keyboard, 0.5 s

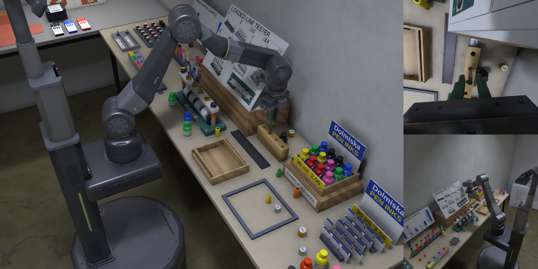R 267 952 1191, 0 100 0, 75 0 66, 23. Base. Camera 1088, 0 65 76, 100 1 0

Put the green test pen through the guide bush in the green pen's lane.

> a1 f4 x3
